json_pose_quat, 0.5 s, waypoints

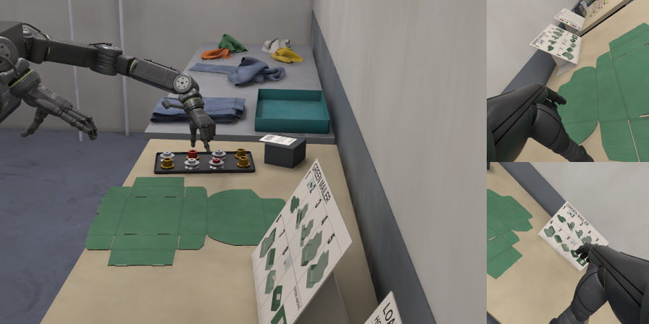R 347 -412 367, 0 0 -100, 100 0 0, 81, tips 13 -31 89, 18 110 90, 3 111 91, -11 111 88, -26 106 69. L 615 175 144, 5 -13 -99, -50 85 -14, 60, tips 13 11 103, 13 -88 104, 5 -37 63, -8 -33 56, -18 -33 50. Base. Camera 677 -1642 787, 4 93 -36, 100 -3 2
{"right": {"position": [0.347, -0.412, 0.367], "rotation": [0.001, -0.707, -0.707, 0.000], "gripper": 0.081, "thumb": [0.013, -0.031, 0.089], "index": [0.018, 0.110, 0.090], "middle": [0.003, 0.111, 0.091], "ring": [-0.011, 0.111, 0.088], "little": [-0.026, 0.106, 0.069]}, "left": {"position": [0.615, 0.175, 0.144], "rotation": [0.009, -0.263, 0.962, -0.070], "gripper": 0.060, "thumb": [0.013, 0.011, 0.103], "index": [0.013, -0.088, 0.104], "middle": [0.005, -0.037, 0.063], "ring": [-0.008, -0.033, 0.056], "little": [-0.018, -0.033, 0.050]}, "base": [0.000, 0.000, 0.000]}

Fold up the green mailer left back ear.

{"right": {"index": [0.018, 0.109, 0.091]}, "left": {"position": [0.614, 0.184, 0.138], "rotation": [0.015, -0.260, 0.963, -0.068], "thumb": [0.013, 0.010, 0.103], "index": [0.014, -0.089, 0.104], "ring": [-0.008, -0.033, 0.055]}}
